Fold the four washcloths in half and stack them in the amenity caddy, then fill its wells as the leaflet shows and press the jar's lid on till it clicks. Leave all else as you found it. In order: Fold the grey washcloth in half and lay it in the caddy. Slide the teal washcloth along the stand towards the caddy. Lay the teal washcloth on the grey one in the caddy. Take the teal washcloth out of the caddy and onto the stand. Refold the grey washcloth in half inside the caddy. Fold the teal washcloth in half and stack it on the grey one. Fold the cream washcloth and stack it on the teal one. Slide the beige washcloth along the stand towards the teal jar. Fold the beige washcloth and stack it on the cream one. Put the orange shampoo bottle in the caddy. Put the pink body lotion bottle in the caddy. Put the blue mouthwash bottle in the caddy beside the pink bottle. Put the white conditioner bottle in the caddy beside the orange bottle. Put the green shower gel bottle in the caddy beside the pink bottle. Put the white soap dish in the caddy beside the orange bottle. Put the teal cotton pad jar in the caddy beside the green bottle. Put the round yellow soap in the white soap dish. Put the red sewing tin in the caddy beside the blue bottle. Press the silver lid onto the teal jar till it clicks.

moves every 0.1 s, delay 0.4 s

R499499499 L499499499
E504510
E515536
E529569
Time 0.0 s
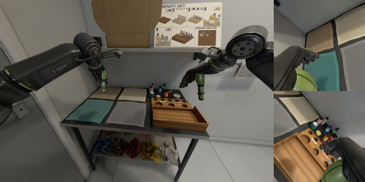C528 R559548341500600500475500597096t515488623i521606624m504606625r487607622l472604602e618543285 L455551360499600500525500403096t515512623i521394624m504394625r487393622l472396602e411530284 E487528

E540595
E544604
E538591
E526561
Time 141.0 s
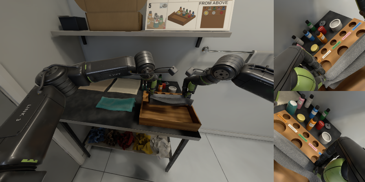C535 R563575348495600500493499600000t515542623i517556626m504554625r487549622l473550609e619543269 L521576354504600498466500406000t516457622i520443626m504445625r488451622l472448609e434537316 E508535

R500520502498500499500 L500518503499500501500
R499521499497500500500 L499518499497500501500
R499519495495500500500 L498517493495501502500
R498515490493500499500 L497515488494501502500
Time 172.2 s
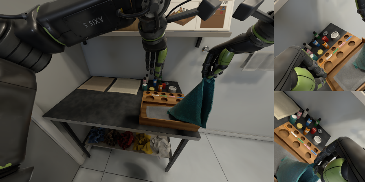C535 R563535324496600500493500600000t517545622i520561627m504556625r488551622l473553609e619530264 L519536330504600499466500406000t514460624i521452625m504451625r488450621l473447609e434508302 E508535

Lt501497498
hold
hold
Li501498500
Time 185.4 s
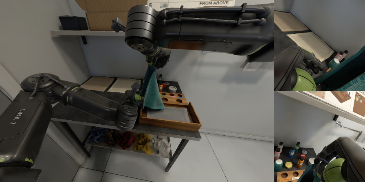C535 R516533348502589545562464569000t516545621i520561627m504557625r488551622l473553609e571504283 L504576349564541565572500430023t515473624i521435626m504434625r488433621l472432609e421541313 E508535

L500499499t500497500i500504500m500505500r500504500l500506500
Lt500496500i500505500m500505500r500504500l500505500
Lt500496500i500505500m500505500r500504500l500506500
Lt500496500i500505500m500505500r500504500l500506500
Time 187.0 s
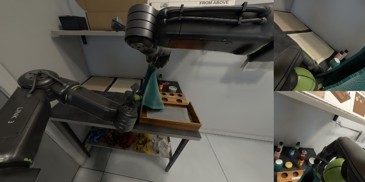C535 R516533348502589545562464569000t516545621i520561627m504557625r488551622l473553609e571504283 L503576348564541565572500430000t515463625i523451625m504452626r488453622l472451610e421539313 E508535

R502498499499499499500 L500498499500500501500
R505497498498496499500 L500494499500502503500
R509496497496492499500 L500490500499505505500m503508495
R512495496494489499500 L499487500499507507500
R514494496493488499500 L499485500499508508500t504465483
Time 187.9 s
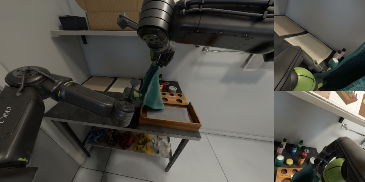C535 R520532347498593537550469581000t517545622i520561627m504557625r488551622l473553609e579505281 L503572348565548559565506424000t516462625i522451625m506453626r488453621l472451610e416534310 E508535

R518494494494489499500i495480492 L503483498498509510500
R520494494494489498500e520504490 L505482496498510510500
R521495493494489498500r500499500 L506482495498510511500
R521495492494490499500m501492497 L506481494498510511500
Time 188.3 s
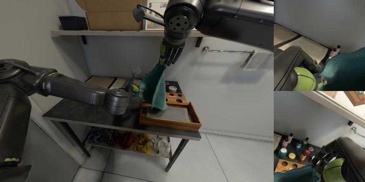C535 R527530345494596527534477591000t515546621i525557625m504556625r488551622l473553609e590508279 L503566348564560548553511416000t516462625i522451625m506453626r488453621l472451610e411527305 E508535

R520496492495491499500 L507482494498510511500
R519497492495492499500 L507483494498510510500
R518499492496493499500t504521489l500499500 L507483493498510510500e504484492
R517500492496494500500 L507483493498510510500
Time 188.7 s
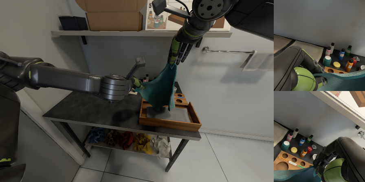C535 R536528342493598516518485597000t514546621i522557626m503556625r488551622l473553609e598511275 L505559346560571537537516409000t516462625i522451625m506453626r488453621l472451610e410521301 E508535

R516500491497494500500 L508484493498510511500
R516501492497494499500i498482492 L508484493498510511500
R515502491497495499500 L508485492498510510500
R515503491497496499500 L508486492498509510500
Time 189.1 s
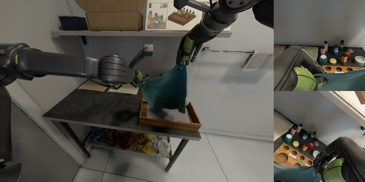C535 R543528339492599509507491599000t515546621i522557626m504556625r488550622l473553609e604514272 L508553343553581526521517404000t516462625i522451625m506453626r488453621l472451610e411514298 E508535

R514504491497496499500 L508486492498509511500
R513504491498496499500 L508487492498510511500
R512503490499497500500 L508489492498510510500
R510503490499498500500 L508490492498510510500
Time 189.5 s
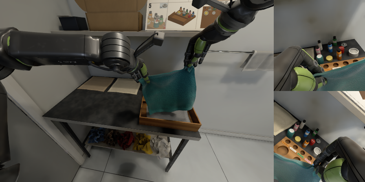C535 R550529335493600505499495600000t514547621i520557626m504556625r488550622l473552609e609518269 L511547340542589516504516401000t516462625i522451625m506453626r488453621l472451610e415510297 E508535

R510504491498498500500 L508490492498510510500
R510505491498498500500e509505490 L508490492498510510500
R509506491499498500500e509504489 L508491492498510511500
R508506491 L508493492498509510500
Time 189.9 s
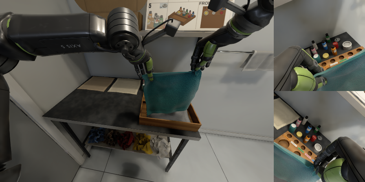C535 R556532331493600502495498600000t514547621i520558626m504556625r488550622l473552609e613521265 L515542337529595507487512401000t516462625i522451625m506453625r488453621l472451610e420506297 E508535

R507506491499499499500 L507494492498508509500
R505505493 L505495493498507507500
R502503495 L503496495499505505500
R501501496 L501498497500503503500
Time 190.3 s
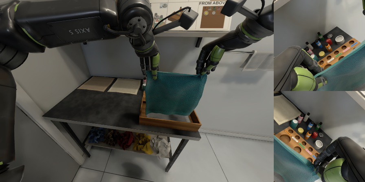C535 R560535328493600500492499600000t514547621i520558626m504556625r488550622l473552609e617523261 L518539334515599501472505404000t516462625i522451625m506453625r488453621l472451610e427504297 E508535

hold
hold
L498498499
hold
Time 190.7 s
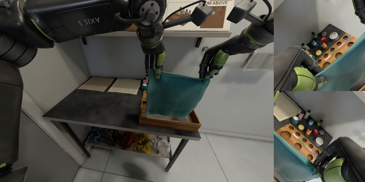C535 R562537326494600499491500600000t514547621i520558626m504556625r488550622l473552609e619525259 L520538332506600498464500407000t516462625i522451625m506453625r488453621l472451610e432503298 E508535

hold
hold
R497499499 L497499499
R496498499
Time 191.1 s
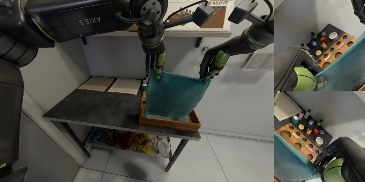C535 R562537326494600499491500600000t514547621i520558626m504556625r488550622l473552609e619525259 L520538332506600498464500407000t516462625i522451625m506453625r488453621l472451610e432503298 E508535

hold
hold
hold
hold
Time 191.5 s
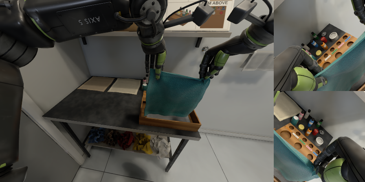C535 R561537326494600499491500600000t514547621i520558626m504556625r488550622l473552609e619525260 L519538332506600498464501407000t516462625i522451625m506453625r488453621l472451610e431503298 E508535

hold
hold
hold
hold
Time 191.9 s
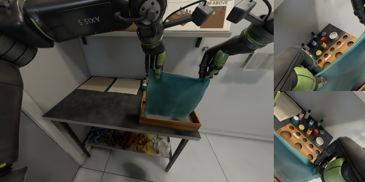C535 R561536326494600499491500600000t514547621i520558626m504556625r488550622l473552609e619524260 L519538332506600498464501407000t516462625i522451625m506453625r488453621l472451610e431503298 E508535

hold
hold
hold
hold
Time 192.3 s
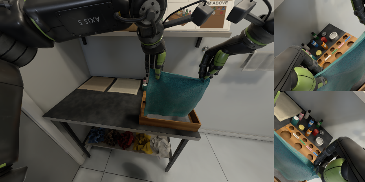C535 R561536326494600499491500600000t514547621i520558626m504556625r488550622l473552609e619524260 L519538332506600498464501407000t516462625i522451625m506453625r488453621l472451610e431503298 E508535

hold
hold
hold
hold
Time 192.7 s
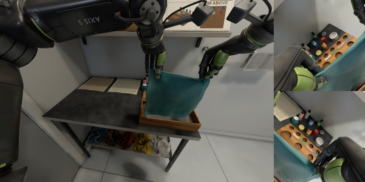C535 R561536326494600499491500600000t514547621i520558626m504556625r488550622l473552609e619524260 L519538332506600498464501407000t516462625i522451625m506453625r488453621l472451610e431503298 E508535

hold
hold
hold
hold
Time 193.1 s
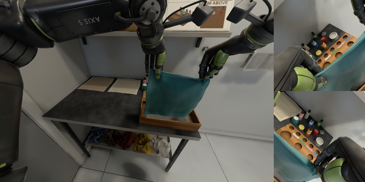C535 R561536326494600499491500600000t514547621i520558626m504556625r488550622l473552609e619524260 L519538332506600498464501407000t516462625i522451625m506453625r488453621l472451610e431503298 E508535

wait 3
R499503495 L499506499
R499509492 L499515499
R500515493 L499523500
R500519496 L500527502e499506504
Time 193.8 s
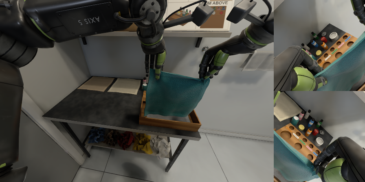C535 R561536326494600499491500600000t514547621i520558626m504556625r488550622l473552609e619524260 L519538332506600498464501407000t516462625i522451625m506453625r488453622l472451610e431503298 E508535

R500523503 L501528506
R501524510 L501526510500500500500
R502522517 L501523515
R502520521 L501520519
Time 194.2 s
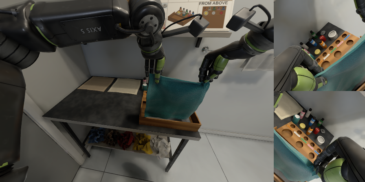C535 R562542323494600499491500600000t514547621i520558626m504556625r488550622l473552609e621528258 L520546332506600498464501407000t516462625i522451625m506453625r488453621l472451610e431505300 E508535

R502519524 L502518522
R503518524e497505509 L502518522
R503518524501500500500e497505509 L502518523
R503519525e496507511 L502518523
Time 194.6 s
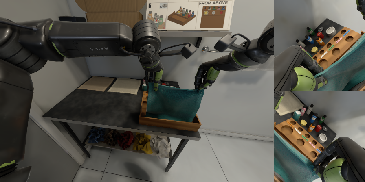C535 R563552329494600499491501600000t514547621i520558626m504556625r488550622l473552609e622532260 L520557337506600498464500407000t516462625i522451625m506453625r488453621l472451610e432510303 E508535

R503520526e495507512 L503519524
R504520526 L503520524
R503520521 L502520520
R502521514 L501521514
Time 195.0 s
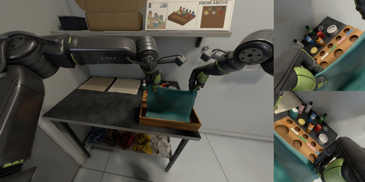C535 R564560340494600499491500600000t514547621i520558626m504556625r488550622l473552609e620535264 L522565347506600498464500407000t516462625i522451625m506453625r488453622l472451610e434516307 E508535

R500521506 L500521506
R499520501 L499519500
R499517498 L498515498
R499512498 L498511498
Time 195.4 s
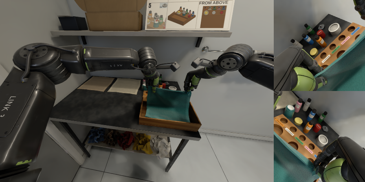C535 R565570350493600499491500600000t514547621i520558626m504556625r488550622l473552609e618539268 L523574357506600498464500407000t516462625i522451625m506453625r488453622l472451610e438522311 E508535

R499506498
L499501499
hold
hold
